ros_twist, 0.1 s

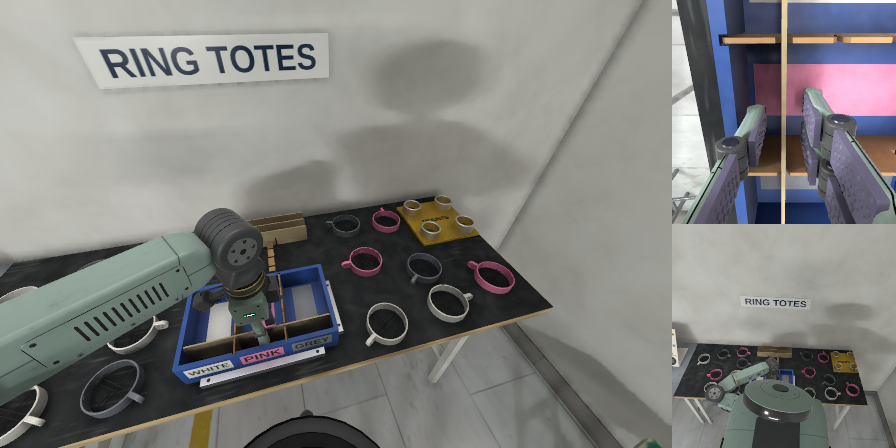R 518 66 64, 0 0 -100, 100 3 0, 26. Base. Head -13 40. Camera 239 -19 548, 75 -17 -64, -22 -97 0

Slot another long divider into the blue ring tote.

twist: {linear: {x: 0.031, y: 0.002, z: 0.178}, angular: {x: 0.00, y: 0.00, z: 0.00}}
gripper: {position: 0.026}
cmd_vel: {linear: {x: 0.000, y: 0.000}, angular: {z: 0.00}}
head: {pan: 0.00, tilt: 0.00}
